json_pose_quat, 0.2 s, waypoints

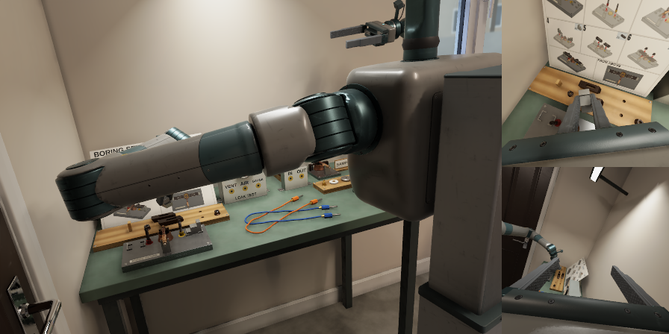R 549 -245 562, 34 94 -7, 91 -30 28, 128. L 639 440 125, 57 15 -81, 32 -95 5, 25. Base. Camera -408 618 546, 85 -41 -32, -46 -88 -10
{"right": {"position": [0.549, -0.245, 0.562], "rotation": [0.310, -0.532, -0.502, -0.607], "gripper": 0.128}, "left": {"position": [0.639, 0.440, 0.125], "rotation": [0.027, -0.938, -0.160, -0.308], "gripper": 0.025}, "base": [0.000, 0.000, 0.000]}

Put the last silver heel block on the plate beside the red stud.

{"right": {"position": [0.550, -0.245, 0.562]}, "left": {"position": [0.610, 0.504, 0.132], "rotation": [0.104, -0.853, -0.410, -0.305], "gripper": 0.000}}
